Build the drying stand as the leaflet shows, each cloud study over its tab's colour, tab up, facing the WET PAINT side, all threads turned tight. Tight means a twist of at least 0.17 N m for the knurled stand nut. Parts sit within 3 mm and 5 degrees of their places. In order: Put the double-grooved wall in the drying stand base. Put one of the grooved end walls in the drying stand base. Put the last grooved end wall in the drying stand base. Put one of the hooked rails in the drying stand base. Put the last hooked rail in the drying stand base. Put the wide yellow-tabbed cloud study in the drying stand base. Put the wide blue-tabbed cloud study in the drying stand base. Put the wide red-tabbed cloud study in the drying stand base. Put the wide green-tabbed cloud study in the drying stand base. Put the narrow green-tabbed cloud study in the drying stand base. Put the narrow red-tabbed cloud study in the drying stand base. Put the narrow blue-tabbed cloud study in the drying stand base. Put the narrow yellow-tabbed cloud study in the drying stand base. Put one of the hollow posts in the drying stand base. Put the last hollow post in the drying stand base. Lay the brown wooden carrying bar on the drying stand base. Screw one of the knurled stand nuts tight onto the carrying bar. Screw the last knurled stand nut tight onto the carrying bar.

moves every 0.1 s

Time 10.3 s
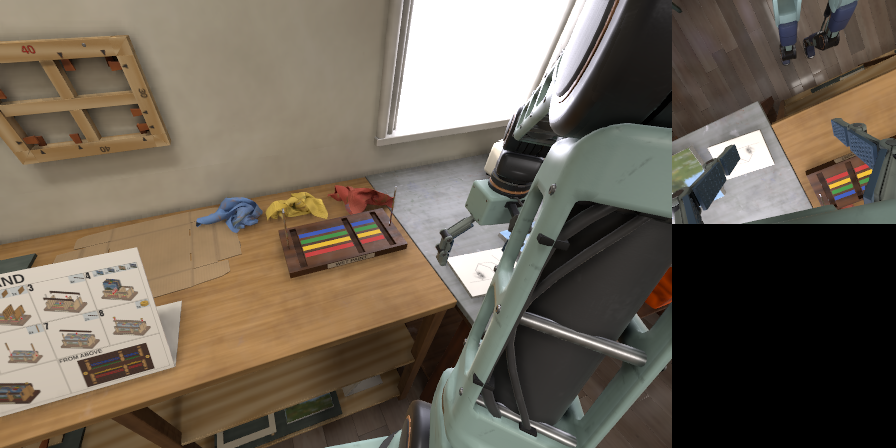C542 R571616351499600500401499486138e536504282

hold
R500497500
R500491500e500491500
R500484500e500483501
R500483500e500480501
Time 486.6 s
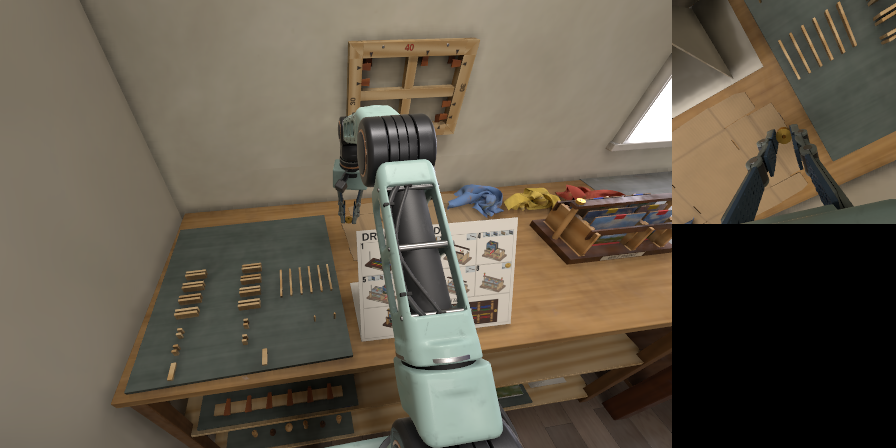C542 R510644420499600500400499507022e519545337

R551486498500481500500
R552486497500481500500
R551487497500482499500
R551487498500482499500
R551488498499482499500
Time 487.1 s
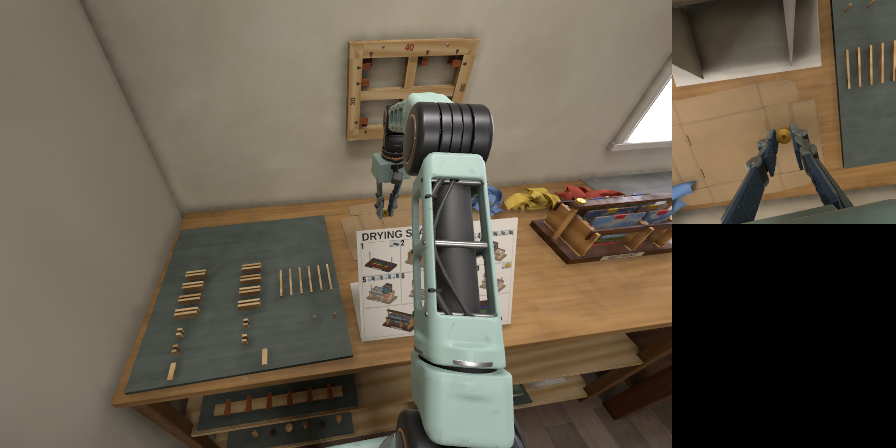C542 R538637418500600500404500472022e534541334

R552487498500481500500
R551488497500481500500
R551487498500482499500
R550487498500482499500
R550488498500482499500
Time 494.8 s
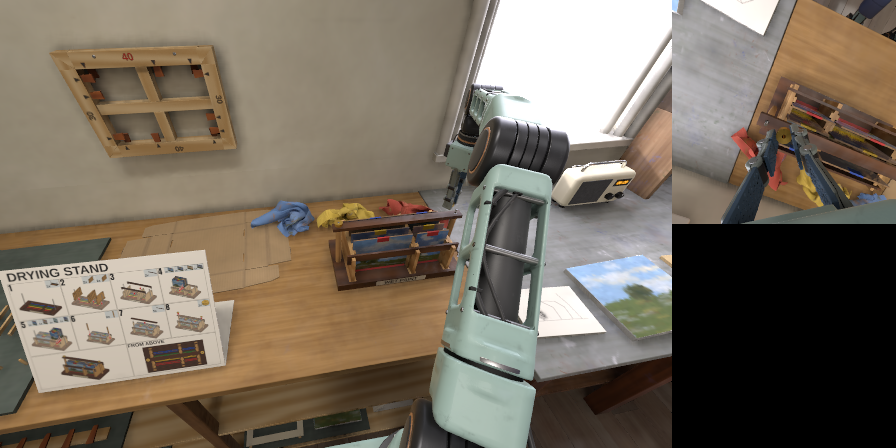C542 R581626416500600500432500426022e556546333

B500492500
B500494500
B500496500
B500497500
hold
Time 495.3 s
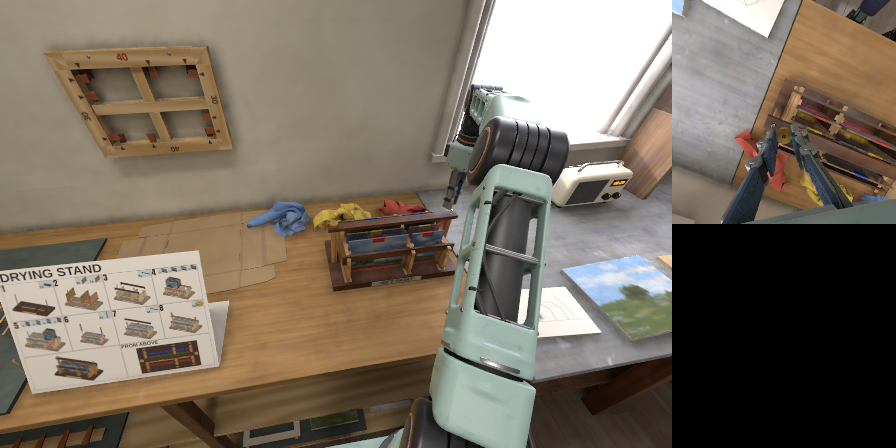C542 R581626416500600500432501426022e556546333

hold
hold
R504502502500497500500
R509504505500493501500
R511506506499492501500
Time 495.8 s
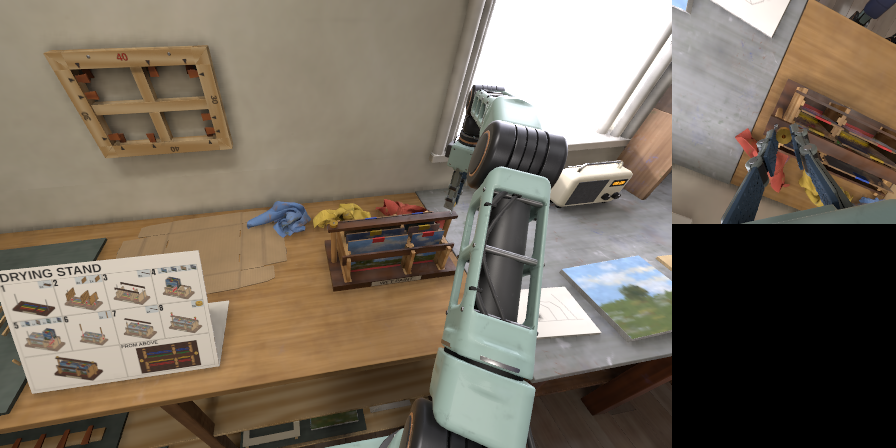C542 R583627417500600500436500423022e557549334

R509505505500493501500
R505503502500496500500
hold
hold
hold
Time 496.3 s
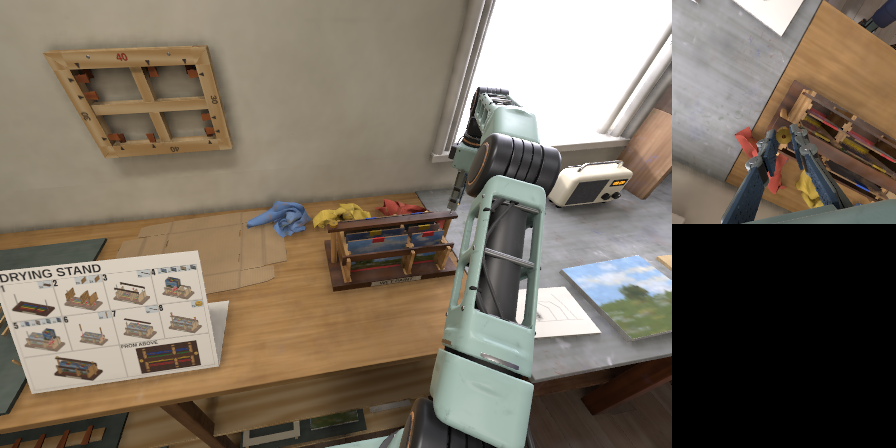C542 R585628419499600500441499419022e558553335

R501504501
R501509501
R501511500
R500509500
R500505500
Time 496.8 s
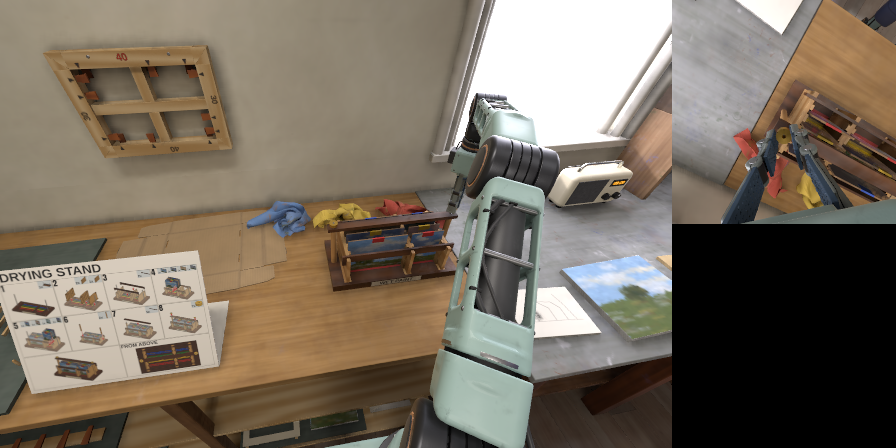C542 R586632419499600500441499419022e559554336

hold
hold
hold
hold
R500504500
R500507500
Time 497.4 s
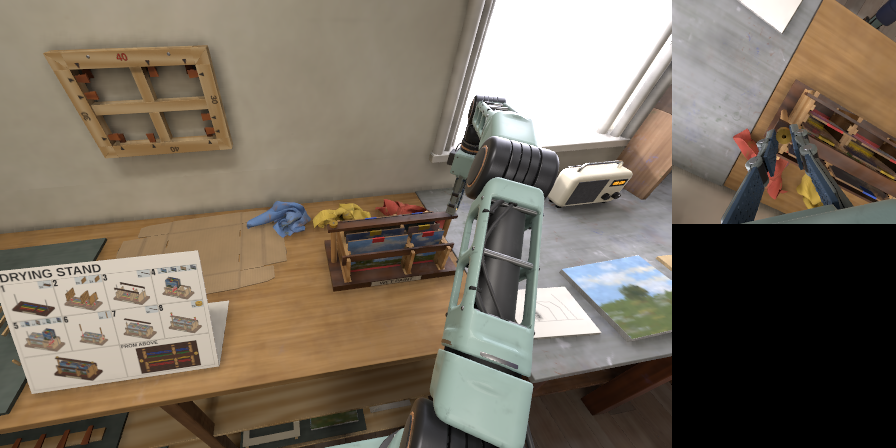C542 R586634419499600500441499419022e559555336

R500506500
R500502500500503500500
R500502500500521500500
R500502500500541500500
R500502500500550500500
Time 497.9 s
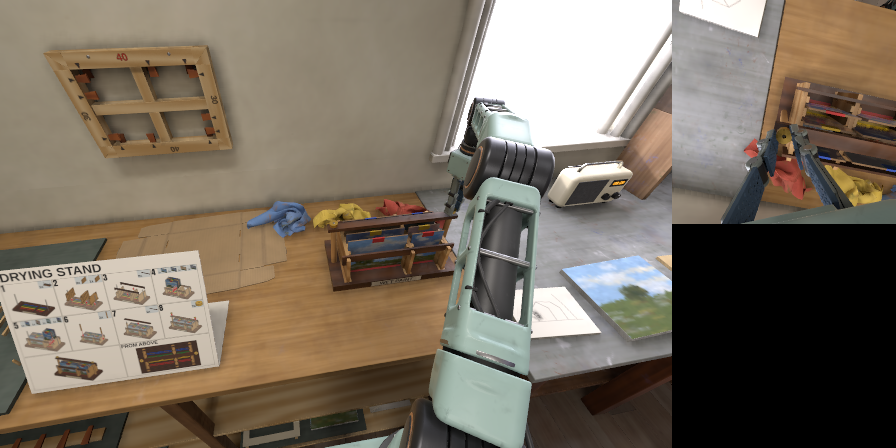C542 R586634419499600500415499448022e558555337

R500502500500551500500
R500502500500553500500
R500502500500552500500
R500502500500552500500
R500502500500553500500
